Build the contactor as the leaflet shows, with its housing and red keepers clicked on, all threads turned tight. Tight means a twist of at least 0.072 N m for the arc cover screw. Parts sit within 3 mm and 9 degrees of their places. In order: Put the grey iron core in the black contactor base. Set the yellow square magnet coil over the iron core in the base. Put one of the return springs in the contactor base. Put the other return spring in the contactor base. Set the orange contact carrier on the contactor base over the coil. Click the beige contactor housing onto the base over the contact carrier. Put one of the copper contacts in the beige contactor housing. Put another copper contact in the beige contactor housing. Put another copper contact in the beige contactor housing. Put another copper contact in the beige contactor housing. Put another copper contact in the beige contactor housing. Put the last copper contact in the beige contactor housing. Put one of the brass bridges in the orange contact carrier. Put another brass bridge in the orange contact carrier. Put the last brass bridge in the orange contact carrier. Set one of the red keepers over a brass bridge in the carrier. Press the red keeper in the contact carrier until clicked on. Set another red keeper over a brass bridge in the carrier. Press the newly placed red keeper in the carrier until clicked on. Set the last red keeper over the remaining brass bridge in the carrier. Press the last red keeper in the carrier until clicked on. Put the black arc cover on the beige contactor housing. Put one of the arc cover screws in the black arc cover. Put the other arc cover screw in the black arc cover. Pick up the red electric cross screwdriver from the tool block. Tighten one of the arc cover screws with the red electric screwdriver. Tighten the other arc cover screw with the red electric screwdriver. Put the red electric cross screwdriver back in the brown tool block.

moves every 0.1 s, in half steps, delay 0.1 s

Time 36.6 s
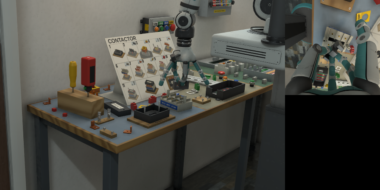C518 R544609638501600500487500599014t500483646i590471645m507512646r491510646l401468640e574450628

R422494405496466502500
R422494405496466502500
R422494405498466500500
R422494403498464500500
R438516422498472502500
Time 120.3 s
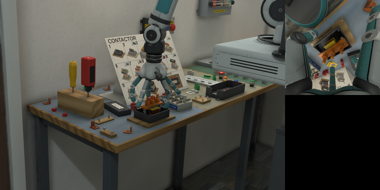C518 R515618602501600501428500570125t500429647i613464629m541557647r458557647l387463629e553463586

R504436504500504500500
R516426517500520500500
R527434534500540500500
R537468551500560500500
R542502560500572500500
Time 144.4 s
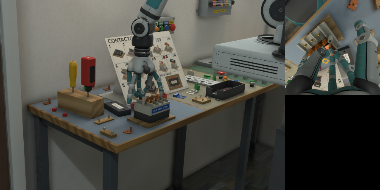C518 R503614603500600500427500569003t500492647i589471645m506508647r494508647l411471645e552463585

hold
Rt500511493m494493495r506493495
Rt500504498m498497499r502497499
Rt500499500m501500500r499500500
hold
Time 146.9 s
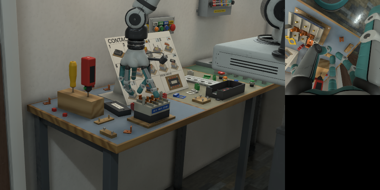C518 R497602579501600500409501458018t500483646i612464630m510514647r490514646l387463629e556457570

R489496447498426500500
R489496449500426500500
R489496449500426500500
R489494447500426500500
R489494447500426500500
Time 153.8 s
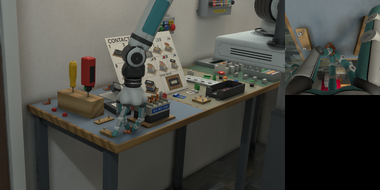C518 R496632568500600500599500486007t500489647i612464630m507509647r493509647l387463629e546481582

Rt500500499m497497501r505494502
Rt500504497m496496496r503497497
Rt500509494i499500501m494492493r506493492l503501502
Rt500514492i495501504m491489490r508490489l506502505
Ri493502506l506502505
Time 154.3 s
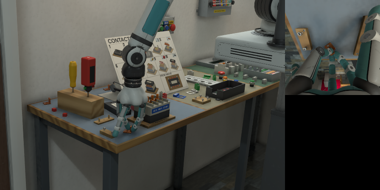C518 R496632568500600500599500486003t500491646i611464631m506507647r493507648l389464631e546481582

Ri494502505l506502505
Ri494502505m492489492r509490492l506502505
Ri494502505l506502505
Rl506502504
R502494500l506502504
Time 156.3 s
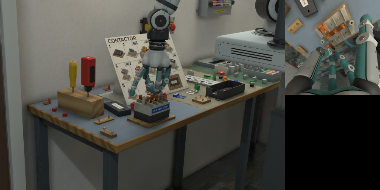C518 R516605590500600500574500433002t500491646i600467640m506507647r494507647l411471645e568454596

R504532502500502500500
R502514500
Rm491488491
hold
hold
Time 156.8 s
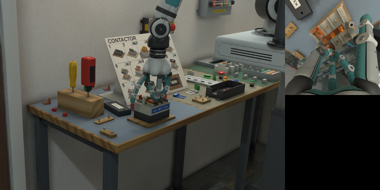C518 R517611590500600500573500431002t500491646i600467640m506507647r494507647l411471645e563458596

hold
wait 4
R502498500502504500500
R502498500502506500500
R502502500502504502500
R504508502
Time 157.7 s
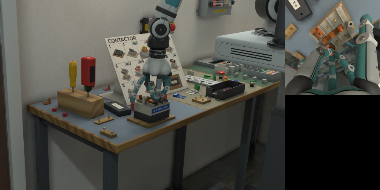C518 R517611590500600501571501429002t500491646i600467640m506507647r494507647l411471645e563458596

R504514502
R502514502
R502508500
R502502500500500500500
hold
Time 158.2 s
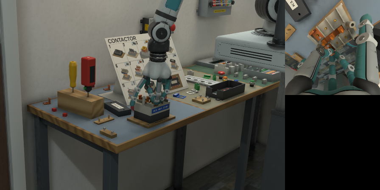C518 R517614590500600502571501429002t500491646i600467640m506507647r494507647l411471645e561460595

hold
Rt500506497m495494496r505495496
Rt500501500m500499500r500499500
Rt500499500m500501500r500501500
Rm500501499
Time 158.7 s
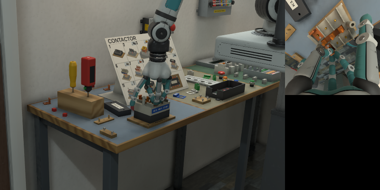C518 R517614590500600502571501429005t500491647i600467640m506508648r493508648l411471645e561460595

Rt500499499m500500499r500500499
Rt500499499i501500499m501501499r500501499l498499499
Rt500495500m503503500r498503499
Rt500494500
Rt500494501
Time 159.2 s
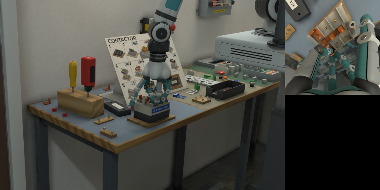C518 R517614590500600502571501429010t500488645i600467640m508510647r491511647l410470644e561460595

hold
R502490500i502499499m500501500l496499498
R502474500t500501501i507498495l487496493
R502464500t500502500i509497493m500500499l484495490
R504464502t500502500i506498495r501500499l486496490
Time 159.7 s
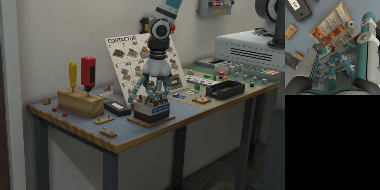C518 R517611590500600502571501429015t500484647i605466636m509512647r490512647l401468640e563458595

R504474502i504499496r501500500l490497492
R502486500i504499496
R502496500l496499497
Ri502499498l498499498
hold
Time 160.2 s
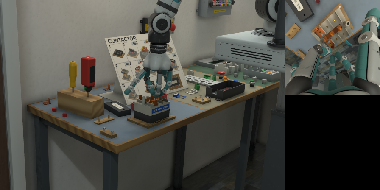C518 R517607590500600502571501429014t500485646i608465633m509512646r491512647l388464630e567455596

R505496512500510500500m499500500
R509490531500530502500i504499496l498499498
R511486551498552504500l497499497
R515482567499566506500
R517480575499574506500l499500499
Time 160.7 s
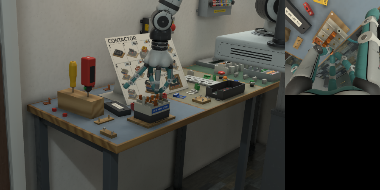C518 R519604600498600501543502410014t500485646i608465633m508512646r491512647l388463630e570452601

R517480577497574506500l499500498
R515484569497566506500
R513486553498552504500l497499497
R509490533500534502500l498499498
R505494514
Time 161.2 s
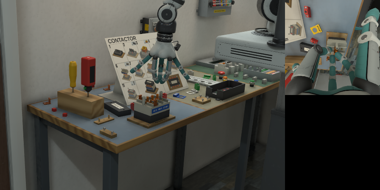C518 R522601615494600500492500400014t500485646i608465633m508512646r491512647l390464632e575449609

Rl497499497
R502498500500500500500
hold
hold
B503500500
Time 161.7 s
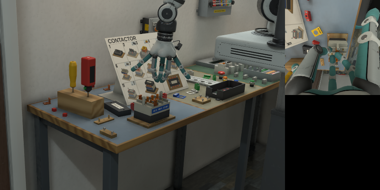C518 R522600616494600501488500401014t500485646i608465633m508512646r491512647l389464631e576449609

B512500500
B524500500
B535499500
B540499500
B540499500
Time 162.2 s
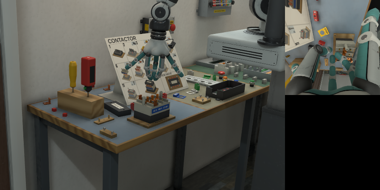C518 R514600624494600501488500401014t500485646i608465633m508512646r491512647l389464631e569449615

B534500500
B524500500
B511500500
hold
hold
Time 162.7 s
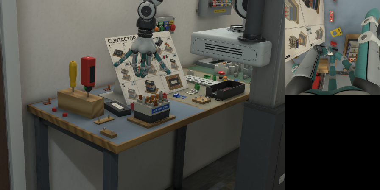C518 R504600634494600500488500401014t500485646i608465634m508512646r491512647l389464631e558449626

hold
hold
hold
hold
hold
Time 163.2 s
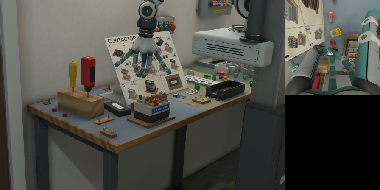C518 R504600633494600501488500401014t500485646i608465634m508512646r491512647l389464631e558449626

hold
R504486516500520500500
R503474534500540498500
R504466546500550498500
R503464548502554498500
R503464548502556498500
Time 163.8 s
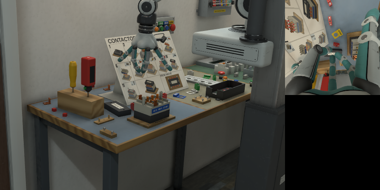C518 R505596639495600502465500406014t500485646i608465634m508512646r491512647l389464631e561447628

R503464548502558498500
R505466550502558498500
R503464550502556498500
R503464548504556500500
R503466548504556500500
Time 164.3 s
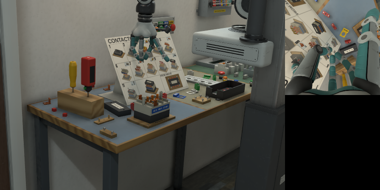C518 R505587653499600504422502438014t500485646i608465634m508512646r491512647l389464631e567445631

R501466550504556500500
R499466550504554500500
R497466549504552502500
R495468549504552502500
R493468551504550502500
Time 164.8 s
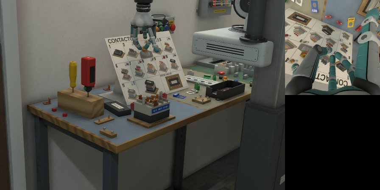C518 R504578666502600507401503484014t500485646i608465634m508512646r491512647l389464631e570444633

R491470551506548501500
R491472551506548503500
R489472551504546504500
R487474552504540504500
R481480552503534506500
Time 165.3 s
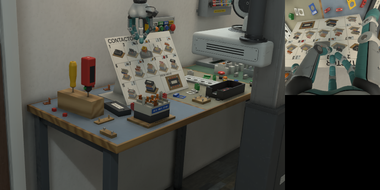C518 R501570680504599510405501530014t500485646i608465634m508512646r491512647l389464631e570445637

R479486552503526506500
R475490553501518506500
R475494551501514506500
R475496551501514508500
R475496551499514508500
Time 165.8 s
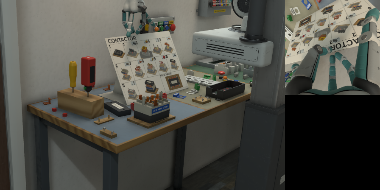C518 R494567694502599510414496551014t500485646i608465634m508512646r491512647l389464631e566448643

R473496551499516508500
R475500553499518508500
R481506552497518508500
R492520547497520506500
R506532542494524503500
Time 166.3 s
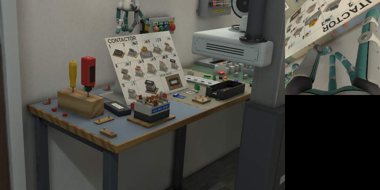C518 R486567708496600509424492564014t500485646i608465634m508512646r491512647l389464631e560454651

R517542534494524501500
R525546528496522498500
R528548521496522498500
R528548521494522499500
R528546521494520497500
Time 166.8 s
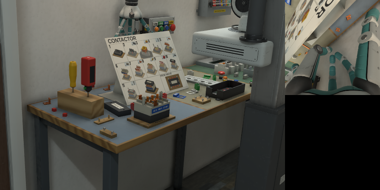C518 R490579717498600504439495579014t500485646i608465634m508512646r491512647l389464631e557460659

R528546523496520496500
R526548522496522496500
R526548522496522496500
R526548522496518496500
R524550520496514498500
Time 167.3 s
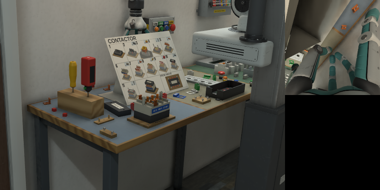C518 R497592723502600499456502590014t500485646i608465634m508512646r491512647l389464631e554468667

R520552516494508501500
R513554511494500505500
R505556506497490508500
R498556498497480510500
R491556493499470514500
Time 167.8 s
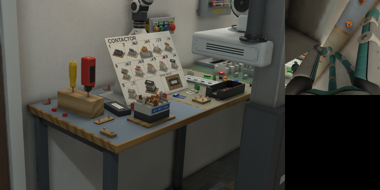C518 R501607726500600494460505591014t500485646i608465634m508512646r491512647l389464631e553477674

R487554489500464516500
R482548484502456518500
R476540480506452518500
R471530475510450515500
R469522473511450513500
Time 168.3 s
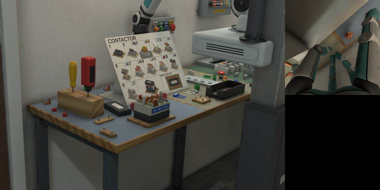C518 R495621723488599492430497571014t500485646i608465634m508512646r491512647l389464631e550484677

R465516467513450511500
R462514461515452509500
R464510461515456505500
R469506467512464501500
R482502482508478501500
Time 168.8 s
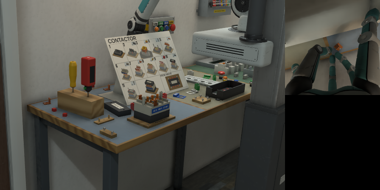C518 R485626714483598498407484532014t500485646i608465634m508512646r491512647l389464631e544485673

hold
R504498500
hold
hold
hold
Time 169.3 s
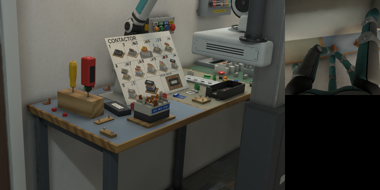C518 R483627712482598500404483522014t500485646i608465634m508512646r491512647l389464631e543485671

hold
R500508500500502500500
R498518498498504500500
R498522498498504500500
R500516500
R502510500
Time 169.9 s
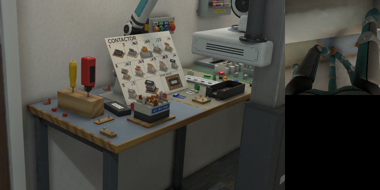C518 R482631711483598499405483525014t500485646i608465634m508512646r491512647l389464631e541489672

hold
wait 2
Rt500503500i505498496m498497500r503496499l498500498
Rt500505500m498496500r503495499
Rt500505500m497496500r503495500
Rt500505500m497496500r503496500
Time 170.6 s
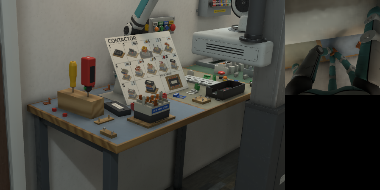C518 R482632711482598499405483525009t500488647i611464631m507510647r493510647l389464631e541489672

Rt500500499m496495500r504496501
Rt500503497m497497497r503497497l498499498
Rt500508495i496502504m495494494r506494494l500499500
Rt500513493i494502505m492491492r508491491l503501503
Rt500513493i494502505m492491493l506502505
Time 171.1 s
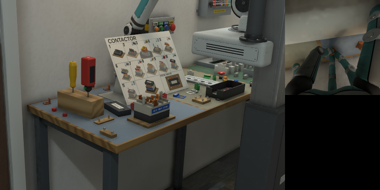C518 R482632711482598499405483525003t500491646i611464631m507507647r494507647l390464632e541489672

Ri494502505l507502506
Ri494502505l506502505
Rt500511493i494502504r508490492l505501503
Ri494502504l503501502
R502494500i494502504m492490492l502501501
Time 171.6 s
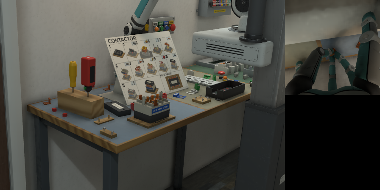C518 R482632711482598499405483525003t500492646i602467638m506508647r494507647l399467639e541489672

R502488500i493502504l504502503
R504484504498506500500i493502504l505502503
R509484507496516502500
R513484513490532503500i496501502
R516482519484550502500l502500501
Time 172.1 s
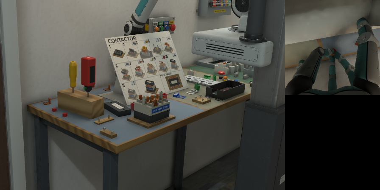C518 R482630712482598499406483530002t500491646i593470643m506507646r494507647l405469643e542487672

R516476519480562498500
R515468511477568494500i498501501l502501501
R516460502479566490500
R518454498481556488500
R518450498483548490500t500510494l502500501
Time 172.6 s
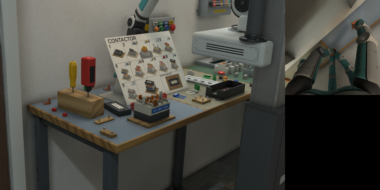C518 R486623715483598491437496577002t500491646i590471645m506507646r494507647l407470644e546484674

R516444500485544491500
R512442501489536493500
R504442498493526495500
R495442494496518496500
R491442493496512496500
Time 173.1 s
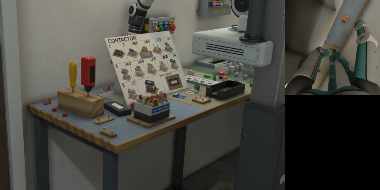C518 R489608715486598486469509595002t500491646i589471645m506507646r494507647l409470645e550476672

R489444489498504500500
R482448484501492506500
R476450480503484510500
R474452478505480510500
R474452478507480509500
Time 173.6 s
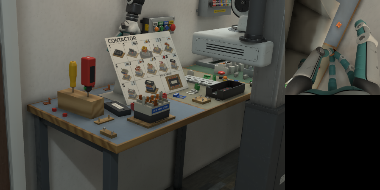C518 R484594711484598485468509594002t500491646i589471645m506507646r494507647l409470645e553469666

R476452478507480509500
R476452478505480510500
R474450480505480510500
R474450480507480511500
R476452478507480511500
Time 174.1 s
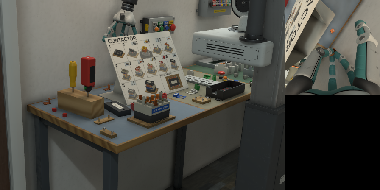C518 R476581705478597487451500587002t500491646i589471645m506507646r494507647l409470645e555462660

R478452478507480509500
R478454476507480507500
R483460468505482506500
R492466457504486504500
R497470450504488504500
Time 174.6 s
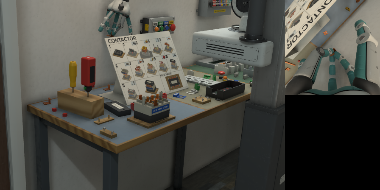C518 R470570699473596489436491576002t500491646i589471645m506507646r494507647l409470645e557457654

R499472448504488504500
R499472448504488502500
R497472448502488502500
R495478446504484502500
R493488446508480501500
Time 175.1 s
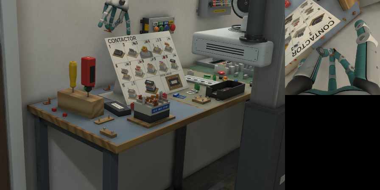C518 R468562685472595490428486568002t500491646i589471645m506507646r494507647l409470645e561451645

R491498445510476499500
R490500443510472499500
R490500443510472501500
R490500443510472501500m491491492r508491493
R491502445510472501500
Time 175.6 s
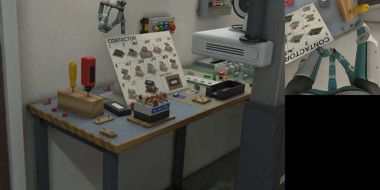C518 R465562669474596492415481549002t500491646i589471645m506507646r494507647l409470645e562449638

R489502445510472499500
R488502443510474499500
R490502443510474499500
R492500442510472499500
R493500444510470499500
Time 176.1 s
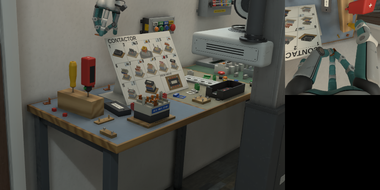C518 R461563654476597495405478523002t500491646i589471645m506508646r494507647l409470645e560449633

R505506451508468499500
R524516459508460497500
R539520466510454497500
R543522468510454497500
R543524466508454495500
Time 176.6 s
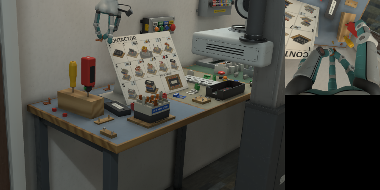C518 R464566642479598496403479488002t500491646i589471645m506508646r494507647l409470645e561448628

R543524466508452495500
R543522466508452495500
R543522466508452495500
R543524470506452495500
R541526472505450493500
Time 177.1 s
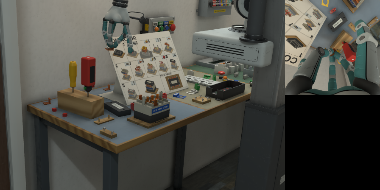C518 R476573632485599496418486445002t500491646i589471645m506508646r494507647l409470645e563446625

R542528474503448494500
R542532478503444494500
R544534480503442494500
R544534482503440492500
R535526485501454494500
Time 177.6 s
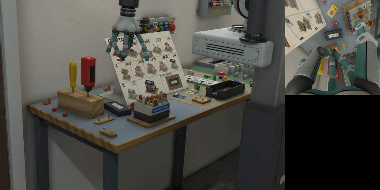C518 R487582626493600495454492411002t500491646i589471645m506508646r494507647l409470645e562447623

R517510492500478498500
hold
hold
hold
R519514492500476498500
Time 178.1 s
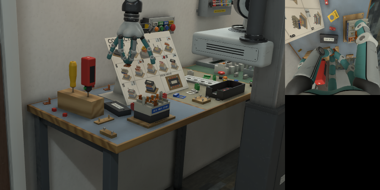C518 R491585624497600494474494404002t500491646i589471645m506508646r494507647l409470645e561447623

R537528484499450494500
R544534480497440494500
R544534480497440494500
R542534482495440494500
R542534482495440494500
